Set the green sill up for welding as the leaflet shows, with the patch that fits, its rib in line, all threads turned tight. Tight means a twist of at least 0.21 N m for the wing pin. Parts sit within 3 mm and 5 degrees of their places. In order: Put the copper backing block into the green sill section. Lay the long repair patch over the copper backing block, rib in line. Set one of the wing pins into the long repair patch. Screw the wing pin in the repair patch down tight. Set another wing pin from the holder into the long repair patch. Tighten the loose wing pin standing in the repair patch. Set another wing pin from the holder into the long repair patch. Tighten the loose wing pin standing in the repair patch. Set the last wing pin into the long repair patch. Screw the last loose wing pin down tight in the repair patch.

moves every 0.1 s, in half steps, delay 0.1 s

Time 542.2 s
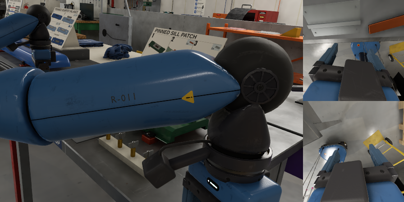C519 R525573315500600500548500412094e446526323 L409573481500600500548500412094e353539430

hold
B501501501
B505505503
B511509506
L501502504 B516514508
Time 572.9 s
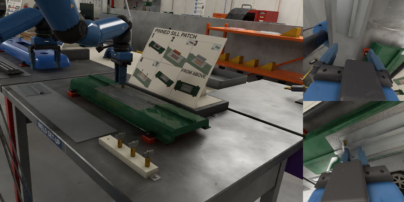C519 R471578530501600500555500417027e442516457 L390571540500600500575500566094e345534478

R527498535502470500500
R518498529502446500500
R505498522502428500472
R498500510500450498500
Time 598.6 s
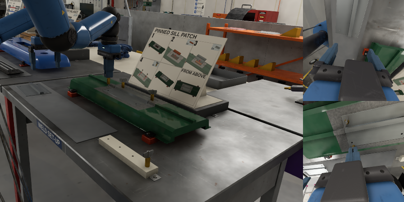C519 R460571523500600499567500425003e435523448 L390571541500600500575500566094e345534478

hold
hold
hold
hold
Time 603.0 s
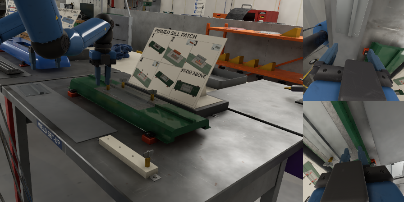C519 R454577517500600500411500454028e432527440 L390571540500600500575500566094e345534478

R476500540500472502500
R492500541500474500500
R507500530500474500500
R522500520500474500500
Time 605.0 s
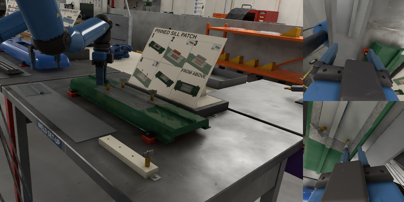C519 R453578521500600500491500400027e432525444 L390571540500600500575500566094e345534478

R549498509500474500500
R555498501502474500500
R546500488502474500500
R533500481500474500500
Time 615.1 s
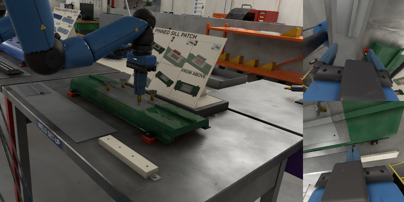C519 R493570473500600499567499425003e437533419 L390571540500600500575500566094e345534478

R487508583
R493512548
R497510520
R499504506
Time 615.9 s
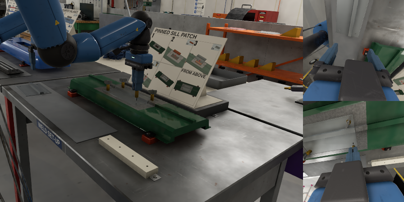C519 R491572488500600500566500425003e441530428 L390571540500600500575500566094e345534478

hold
R500506500
R500512500
R500518500
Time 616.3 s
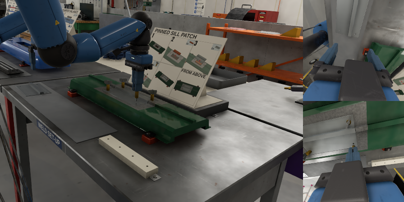C519 R491573488500600499566500425003e441530428 L390571541500600500575500566094e345534478

R500520500
R500520500
R500516500
hold
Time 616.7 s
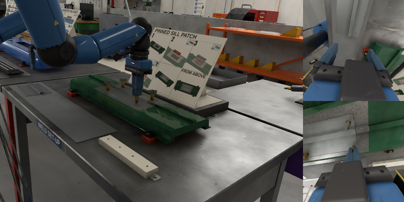C519 R491578488500600500566500425003e440530428 L390571541500600500575500566094e345534478

R498502500502506500500
R498502500500546500500
R498502500500588500500
R498502500500608500500
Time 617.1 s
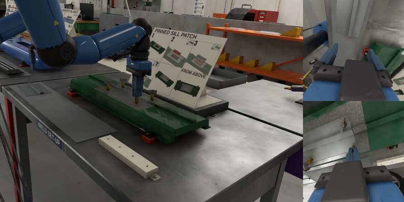C519 R491578488500600500538500408003e440530428 L390571540500600500575500566094e345534478

R498502501500612500500
R498502501500612500500
R498502501500610500500
R498502501500610500500
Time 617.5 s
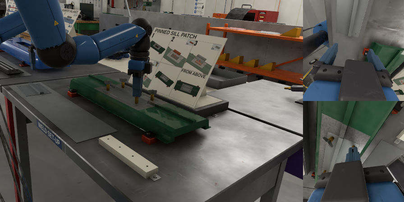C519 R491578488500600500466500406003e440530428 L390571540500600500575500566094e345534478

R498502501500612500500
R500502502500612500500
R500502502500604500500
R500502502500566500500
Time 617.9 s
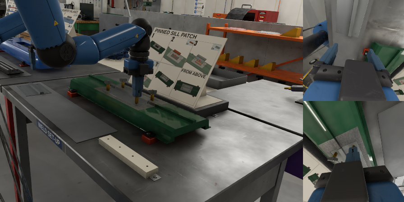C519 R491578488500600500408500461003e440530428 L390571540500600500575500566094e345534478

hold
hold
hold
R500502502500502500525
hold
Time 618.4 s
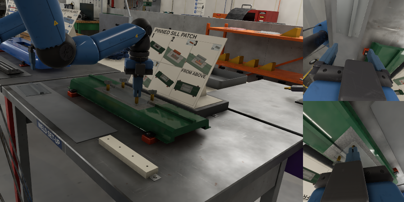C519 R491578488500600500402500479003e440530428 L390571540500600500575500566094e345534478

R500502502500500500500
hold
hold
hold
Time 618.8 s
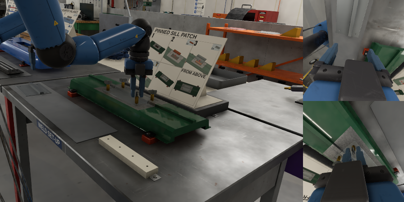C519 R491578489500600500402500480028e440530428 L390571541500600500575500566094e345534478

R498498500
R497494497
R497494485500494500500
R498498467500484500500
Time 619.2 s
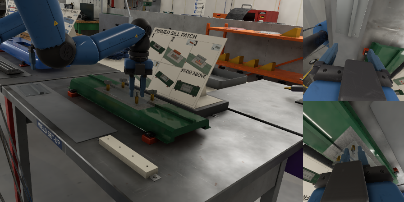C519 R491577488500600500402500479028e440530427 L390571541500600500575500566094e345534478

R493500459500476500500
R485500466500474500500
R478500480500474500500
R470502497498474500500
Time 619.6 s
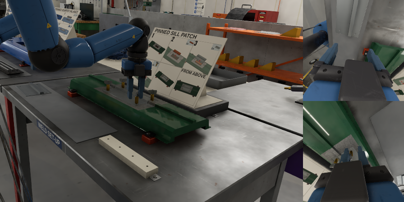C519 R489577481500600500407500463028e436532421 L390571540500600500575500566094e345534478

R467502517500474500500
R470500532500474500500
R479498538500472502500
R493498539500474500500
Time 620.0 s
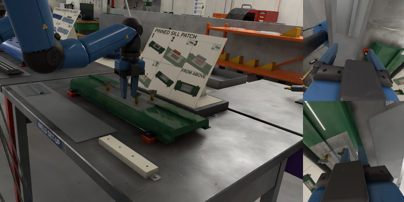C519 R482578485500600500417500445028e435532423 L390571540500600500575500566094e345534478

R507500530500474500500
R522500520500474500500
R534500504502474500500
R544500490502474500500
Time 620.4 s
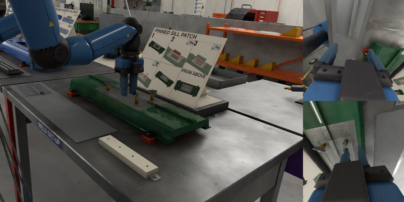C519 R484578490500600499427500431027e437531427 L390571540500600500575500566094e345534478

R545500476500474500500
R543500465500474498500
R530500460500474500500
R511500462500474500500
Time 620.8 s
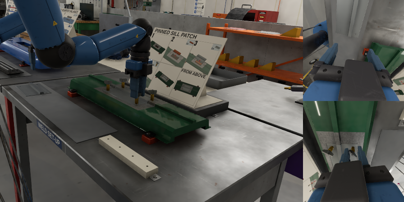C519 R493578486500600500443500418028e440530426 L390571541500600500575500566094e345534478

R493500470500474500500
R476500480498474500500
R463500491498474500500
R456500504500474500500
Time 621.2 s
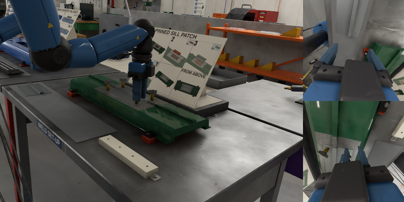C519 R493578480500600500460500408028e438532422 L390571541500600500575500566094e345534478

R458500515500474500500
R469500526500474500500
R485500529500474502500
R505500530500474502500
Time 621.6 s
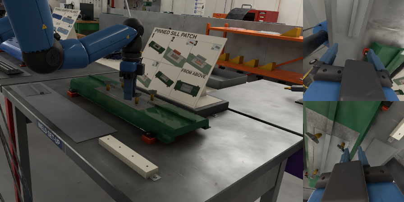C519 R484578482501600500479500402028e434533421 L390571540500600500575500566094e345534478

R525500526500474500500
R541500520502474500500
R549500509502474500500
R553498500500474498500
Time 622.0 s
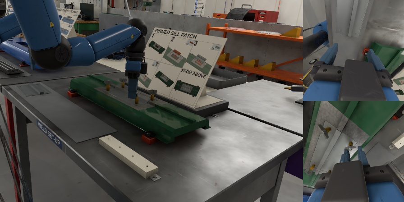C519 R488578487499600500499500400027e439531426 L390571540500600500575500566094e345534478

R548500489500474498500
R534500479500474500500
R515500473500474500500
R495500468500476498500
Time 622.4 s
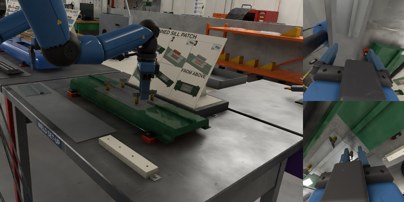C519 R498578485499600500522500402028e443529427 L390571541500600500575500566094e345534478

R476500470500476500500
R463500475500474500500
R458500486498472500500
R459500499498474500500
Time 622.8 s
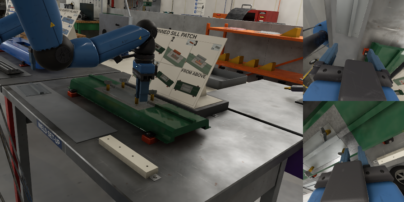C519 R494578480500600501538500407028e439531423 L390571541500600500575500566094e345534478

R471500512500474500500
R484500525500474502500
R502500533500474502500
R522500536500474500500
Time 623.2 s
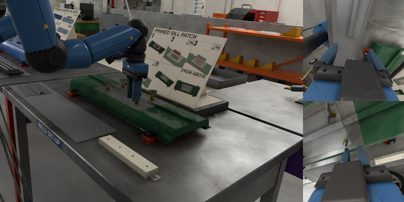C519 R488578481500600500555500417027e436532422 L390571540500600500575500566094e345534478

R524500530500458500500
R511498525502432500500
R499500514502436500472
R497500505500468500500
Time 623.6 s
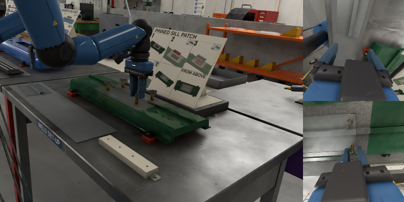C519 R491578488500600500581500441028e440530427 L390571540500600500575500566094e345534478

R498498500500492500500
hold
hold
hold
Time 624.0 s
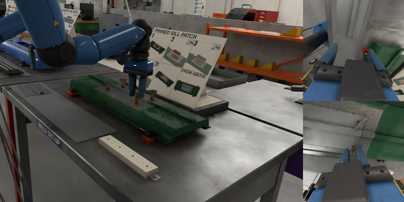C519 R491578488500600500588500453024e440530428 L390571540500600500575500566094e345534478

hold
hold
R500500500500522500500
R500500500500564500500
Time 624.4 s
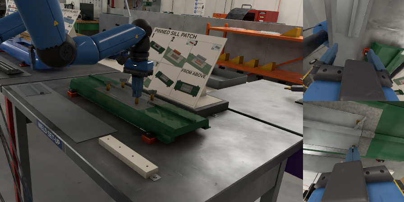C519 R491578488500600500588500453003e440530428 L390571540500600500575500566094e345534478

R500500500500592500500
R500500502500600500500
R500500500500590500500
R500500500500572500500
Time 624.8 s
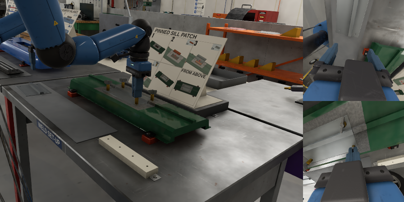C519 R491578488500600500539500408003e440530428 L390571540500600500575500566094e345534478

R500500500500548500500
R500500500500522500500
hold
hold
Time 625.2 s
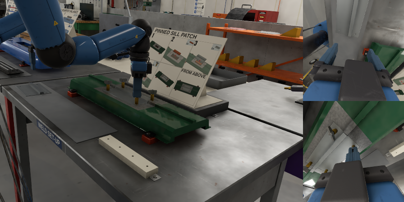C519 R491578488500600500513500401003e440530428 L390571541500600500575500566094e345534478

R500500500500504500521
hold
hold
hold
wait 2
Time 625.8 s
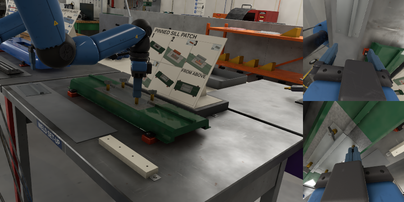C519 R491578488500600500512500401013e440530428 L390571541500600500575500566094e345534478

R500500500
hold
R500490500
R500472500
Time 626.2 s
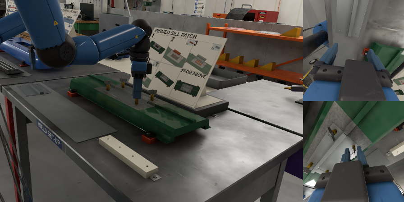C519 R491578488500600500511500401024e440530428 L390571541500600500575500566094e345534478

R496456489
R491448467
R484462439500500500540
R475488412500500500540
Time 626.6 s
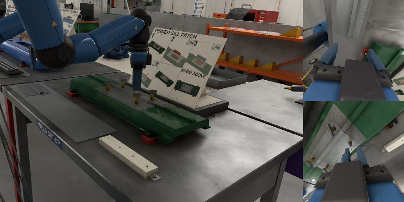C519 R489568481500600500511500401024e438531424 L390571541500600500575500566094e345534478

R471506395500500500540
R471510388498500500540
R472510393498500501540
R474510401498500501537
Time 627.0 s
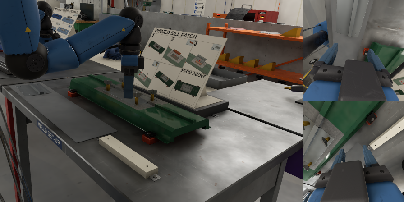C519 R483570458500600500511500401071e425535408 L390571540500600500575500566094e345534478

R480508419
R487506443
R491504469
R496502489
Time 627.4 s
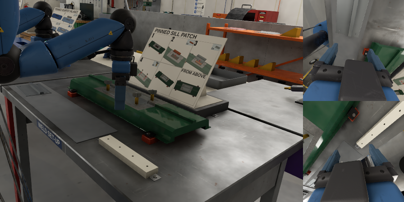C519 R480571446500600500511500401094e418535402 L390571540500600500575500566094e345534478

R500502498500500500500
hold
hold
hold
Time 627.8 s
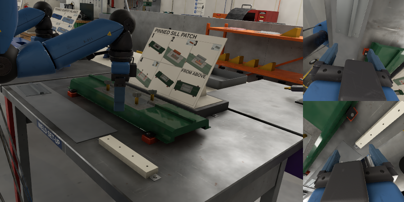C519 R480571445500600500511500401094e416535402 L390571541500600500575500566094e345534478

hold
hold
hold
hold
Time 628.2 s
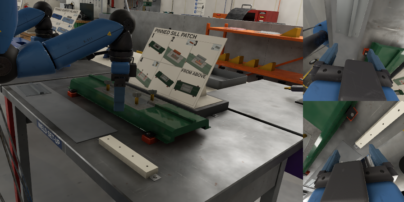C519 R480571445500600500511500401094e417535402 L390571540500600500575500566094e345534478

hold
hold
hold
hold
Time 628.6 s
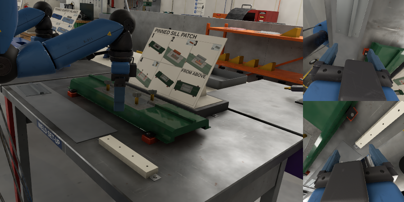C519 R480571445500600500511500401094e417535402 L390571540500600500575500566094e345534478

done
